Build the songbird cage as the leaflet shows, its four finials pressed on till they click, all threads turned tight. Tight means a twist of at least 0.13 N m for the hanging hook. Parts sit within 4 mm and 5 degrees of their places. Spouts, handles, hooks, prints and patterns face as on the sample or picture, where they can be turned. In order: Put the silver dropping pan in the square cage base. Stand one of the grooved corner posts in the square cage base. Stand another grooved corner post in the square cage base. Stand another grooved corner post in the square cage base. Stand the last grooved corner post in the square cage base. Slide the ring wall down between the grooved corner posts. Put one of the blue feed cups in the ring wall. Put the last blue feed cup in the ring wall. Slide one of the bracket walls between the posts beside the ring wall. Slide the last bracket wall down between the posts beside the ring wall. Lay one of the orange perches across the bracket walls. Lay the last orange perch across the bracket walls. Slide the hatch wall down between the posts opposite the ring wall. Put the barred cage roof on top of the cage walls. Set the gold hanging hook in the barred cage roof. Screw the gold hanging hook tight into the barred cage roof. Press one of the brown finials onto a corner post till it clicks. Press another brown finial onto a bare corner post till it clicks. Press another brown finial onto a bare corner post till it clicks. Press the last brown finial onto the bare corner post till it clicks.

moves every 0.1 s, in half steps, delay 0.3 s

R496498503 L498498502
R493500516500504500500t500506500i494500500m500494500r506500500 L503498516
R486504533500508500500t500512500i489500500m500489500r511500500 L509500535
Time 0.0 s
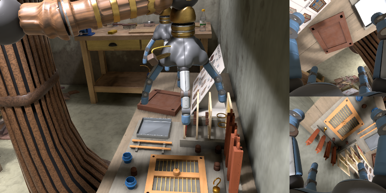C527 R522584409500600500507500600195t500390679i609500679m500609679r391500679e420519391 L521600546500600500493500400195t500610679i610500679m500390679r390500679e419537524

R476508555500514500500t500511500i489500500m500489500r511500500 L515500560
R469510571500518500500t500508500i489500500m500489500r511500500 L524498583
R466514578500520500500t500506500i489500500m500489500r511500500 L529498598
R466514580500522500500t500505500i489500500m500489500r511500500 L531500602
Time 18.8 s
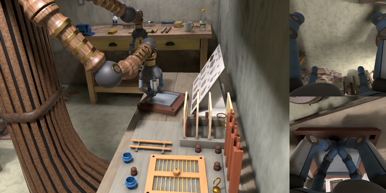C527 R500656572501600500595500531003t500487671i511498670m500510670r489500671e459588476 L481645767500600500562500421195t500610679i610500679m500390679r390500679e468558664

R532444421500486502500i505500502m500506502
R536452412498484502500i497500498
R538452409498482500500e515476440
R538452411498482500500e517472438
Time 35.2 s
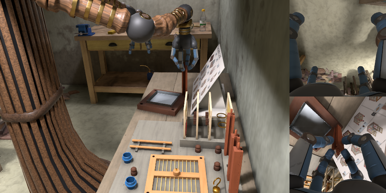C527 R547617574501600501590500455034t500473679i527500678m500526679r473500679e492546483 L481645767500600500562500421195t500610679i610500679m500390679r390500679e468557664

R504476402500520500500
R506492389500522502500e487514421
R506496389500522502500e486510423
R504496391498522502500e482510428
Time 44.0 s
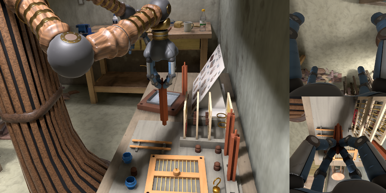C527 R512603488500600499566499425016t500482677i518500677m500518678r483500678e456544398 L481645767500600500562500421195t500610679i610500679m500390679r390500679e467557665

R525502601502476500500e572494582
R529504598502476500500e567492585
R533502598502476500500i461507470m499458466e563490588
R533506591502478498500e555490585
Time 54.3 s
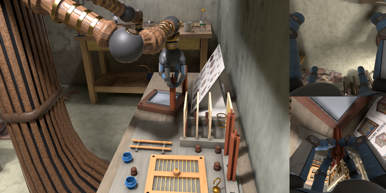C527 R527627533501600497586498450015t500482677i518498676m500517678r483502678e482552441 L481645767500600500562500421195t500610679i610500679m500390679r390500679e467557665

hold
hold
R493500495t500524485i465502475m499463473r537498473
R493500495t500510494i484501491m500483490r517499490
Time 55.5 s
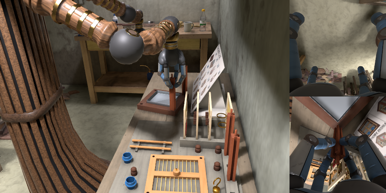C527 R526625533501600497586498450023t500478677i522498677m501521678r480502678e482552440 L482645767500600500562500421195t500610679i610500679m500390679r390500679e467557665

R514422469500498500500t500499501i502501501m500503501r496499501e511462482
R527446438500494502500t500498502i502501502r496498501e499468462
R537470414500492502500t500497502i502501502m499503501e488474447
R541488403500490502500i502501501e481480444
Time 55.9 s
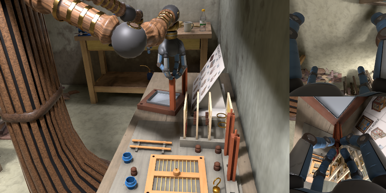C527 R528609531501600497587497450027t500477677i524498677m501523678r477502678e485544437 L482645767500600500562500421195t500610679i610500679m500390679r390500679e467557665

R542494399502490502500e478484447
R542496400500490500500t500499500m500501500e479484453
R541494403500490500500e477486455
R541494403500490500500e480482459
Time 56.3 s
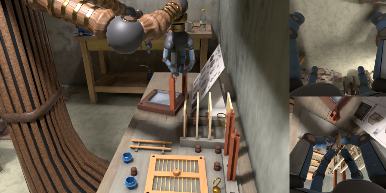C527 R535605513500600498590499456032t500474679i526499679m500526679r474501679e480540424 L482645767500600500562500421195t500610679i610500679m500390679r390500679e467557664

R542494400500492500500e480480461
R542494399500492500500e484482466
R540494401502490500500e484484470
R540494401502490500500e487482474
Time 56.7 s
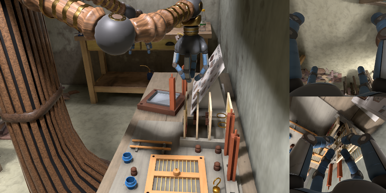C527 R545604492500600498593499463033t500473679i526500679m500526679r474501679e475536414 L481645767500600500562500421195t500610679i610500679m500390679r390500679e467557665

R540494401500490498500e490482479
R541494403500490498500e495480485
R541492403500490500500
R541494403500490500500
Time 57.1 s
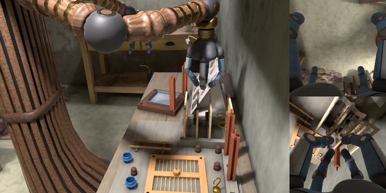C527 R555603471500600500595500470033t500473679i527500679m500526679r474501679e471532407 L482645767500600500562500421195t500610679i610500679m500390679r390500679e467557665

R538496407500492498500
R533500416500494498500
R522510443500494498500e507492505
R509520472
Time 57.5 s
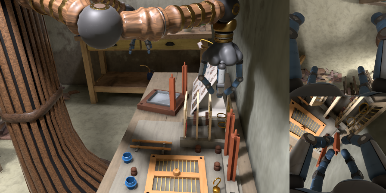C527 R564602450499600500597501477033t500473679i527500679m500526679r474501679e470529404 L481645767500600500562500421195t500610679i610500679m500390679r390500679e467557665

R500516490
R498506498
hold
R498500498500500500500
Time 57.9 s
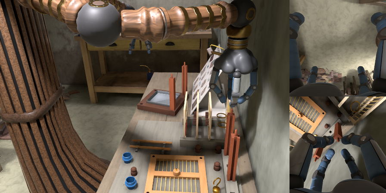C527 R569605439500600500598500480033t500473679i526500679m500526679r474501679e470529404 L481645767500600500562500421195t500610679i610500679m500390679r390500679e467557665

hold
hold
R498516500
R498534500
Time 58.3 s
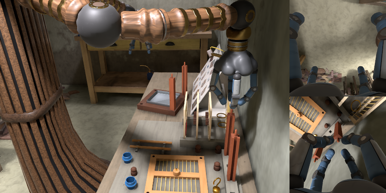C527 R569605439500600500598500480033t500473679i526500679m500526679r474501679e470529404 L481645767500600500562500421195t500610679i610500679m500390679r390500679e467557665

R498546498
R497548496
R498542498
R498532500e507510513
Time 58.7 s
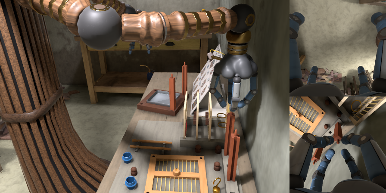C527 R569610440500600500598500480033t500473679i526500679m500526679r474501679e470532406 L481645767500600500562500421195t500610679i610500679m500390679r390500679e467557665

R498516498
hold
hold
hold
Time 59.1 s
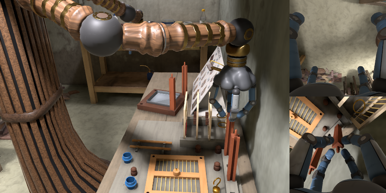C527 R569619440500600500598500480033t500473679i526500679m500526679r474501679e470535407 L482645767500600500562500421195t500610679i610500679m500390679r390500679e467557665

hold
hold
R497498496
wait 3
Rt500505500i496500500m500496500r505499500
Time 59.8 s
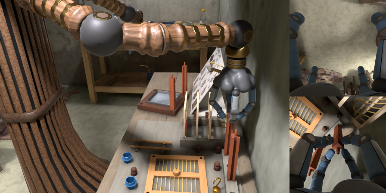C527 R569619439500600500598500480033t500473679i526500679m500526679r474501679e470535407 L482645767500600500562500421195t500610679i610500679m500390679r390500679e467557665

hold
R498498498t500505500i495500500m500495500r505500500
Rt500505500i495500500m500495500r506500500
Rt500505500i495500500m500495500r505500500
Rt500505500i495500500m500495500r506500500
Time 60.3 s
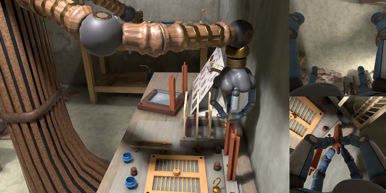C527 R569619439500600500598500480025t500478679i523500679m500523679r478500679e470535407 L481645767500600500562500421195t500610679i610500679m500390679r390500679e467557665

Rt500506496i491500495m500491495r510500494
Rt500518489i474500483m500474483r527500482
Rt500528480i460500469m500460469r540500468
Rt500530478i458500466m500458466r542500465
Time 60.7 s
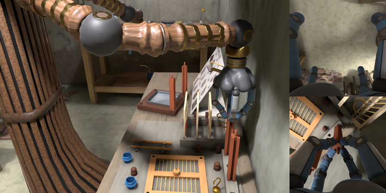C527 R569618439500600500598500480019t500481680i520500680m500520680r481500680e470535407 L481645767500600500562500421195t500610679i610500679m500390679r390500679e467557665

Ri459500467m500459467
Rr541499466
Rt500528480r541499467
R498498498
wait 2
